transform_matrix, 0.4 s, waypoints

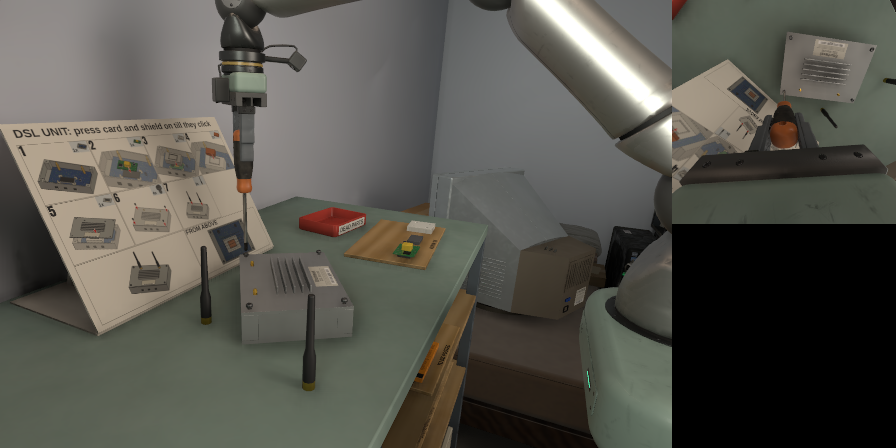R 669 46 226, 0 0 -100, -76 65 0, 31. Base. Camera 228 651 322, 39 -88 -28, -91 -42 4
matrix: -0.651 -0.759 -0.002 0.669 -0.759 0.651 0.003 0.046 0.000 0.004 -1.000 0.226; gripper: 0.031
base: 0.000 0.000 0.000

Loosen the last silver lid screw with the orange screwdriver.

matrix: -0.626 -0.780 -0.002 0.670 -0.780 0.626 0.002 0.046 0.000 0.003 -1.000 0.218; gripper: 0.022
